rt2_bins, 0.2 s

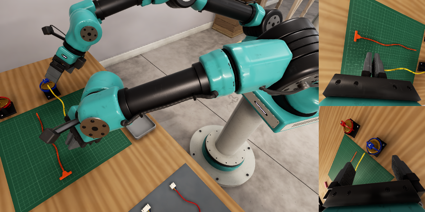R 941 -101 947, 64 7 -77, -32 -88 -34, 94. L 901 177 912, 56 4 -83, 38 -90 22, 6. Camera 776 469 1351, -24 -62 -75, -95 29 6

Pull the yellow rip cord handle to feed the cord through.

0 128 128 128 178 142 66 0 128 124 128 128 128 128 255
